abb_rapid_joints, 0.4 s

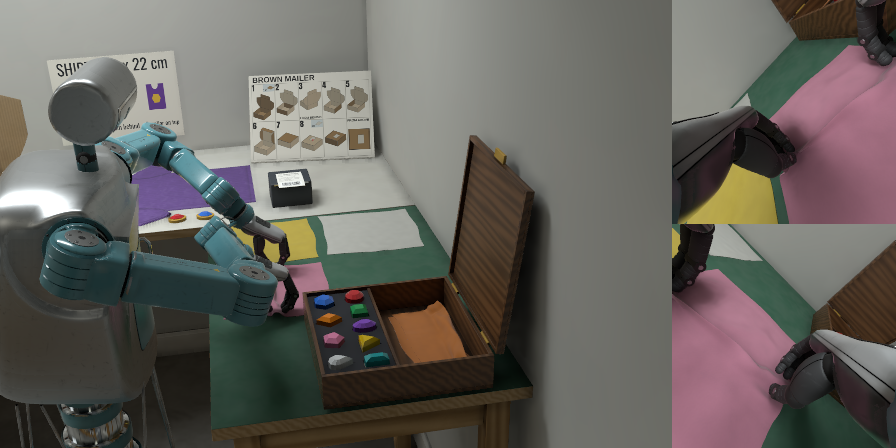R joints 76 -3 -95 102 29 -103 104, 414 90 15, 4 0 -100, 100 -5 4, 18, tips 15 32 123, 21 64 124, 4 66 125. L joints 69 76 -86 135 30 -61 72, 424 283 14, 2 0 -100, -100 5 -2, 0, tips 17 -43 122, 21 -56 125, 5 -53 123. Torso joints 268. Base. Camera 342 -1460 899, 13 90 -41, 99 -16 -5
T_ROB_R: MoveAbsJ [76.3,-3.3,-94.7,102.0,28.9,-103.1,104.0], vmax, fine, tool0;
T_ROB_R: g_MoveTo 17.6;
T_ROB_R: Set_thumb [15.2,32.2,123.1];
T_ROB_R: Set_index [21.1,63.6,124.1];
T_ROB_R: Set_middle [4.3,65.9,124.6];
T_ROB_L: MoveAbsJ [69.3,76.3,-86.1,134.9,30.3,-60.5,71.6], vmax, fine, tool0;
T_ROB_L: g_MoveTo 0.0;
T_ROB_L: Set_thumb [16.9,-42.5,122.3];
T_ROB_L: Set_index [21.3,-56.1,124.6];
T_ROB_L: Set_middle [4.6,-53.1,123.4];
Set_torso [268.4];
Set_base [0.0,0.0,0.0];

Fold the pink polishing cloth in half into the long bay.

T_ROB_R: MoveAbsJ [76.1,-3.3,-95.0,101.6,28.6,-102.8,104.1], vmax, fine, tool0;
T_ROB_R: g_MoveTo 0.0;
T_ROB_R: Set_thumb [17.1,48.4,118.6];
T_ROB_R: Set_index [20.6,54.8,122.0];
T_ROB_R: Set_middle [4.3,60.6,123.3];
T_ROB_L: MoveAbsJ [69.1,76.2,-86.2,134.8,30.3,-60.5,71.6], vmax, fine, tool0;
T_ROB_L: Set_thumb [17.4,-55.3,117.1];
T_ROB_L: Set_index [20.4,-45.3,120.4];
T_ROB_L: Set_middle [4.7,-50.7,122.3];
Set_base [0.3,0.0,0.0];
